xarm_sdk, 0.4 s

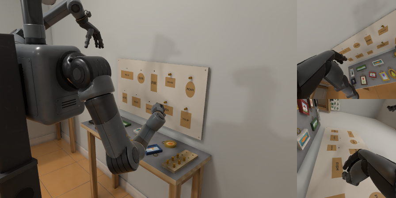R 638 -223 208, 91 -18 -38, 36 80 49, 6, tips 18 39 121, 25 60 123, 6 62 123, -13 41 65. L 503 169 585, 0 0 -100, -100 0 0, 96, tips 17 13 122, 29 -106 123, 6 -107 125, -18 -107 121. Base. Camera -380 -667 596, 85 46 -26, 48 -88 2
right.set_servo_cartesian([637.9, -222.9, 208.1, 127.8, 52.1, 110.1])
right.set_gripper_position(54)
right.move_thumb(17.6, 38.6, 120.9)
right.move_index(24.7, 60.2, 122.9)
right.move_middle(5.6, 62.1, 122.8)
right.move_ring(-13.2, 41.0, 65.2)
left.set_servo_cartesian([502.9, 169.0, 584.9, 180.0, -0.1, -90.0])
left.set_gripper_position(850)
left.move_thumb(16.9, 12.7, 122.0)
left.move_index(29.1, -106.0, 123.5)
left.move_middle(5.6, -106.9, 124.6)
left.move_ring(-18.0, -107.0, 121.0)
base.move(0.0, 0.0, 0.0)

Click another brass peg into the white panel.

right.set_servo_cartesian([596.0, -278.0, 179.2, 142.2, 38.2, 118.6])
right.set_gripper_position(154)
right.move_thumb(16.6, 29.6, 123.1)
right.move_index(24.9, 62.4, 124.6)
right.move_middle(5.6, 63.1, 124.0)
right.move_ring(-13.2, 40.1, 66.7)
left.set_servo_cartesian([503.1, 169.0, 584.8, 180.0, 0.0, -90.0])
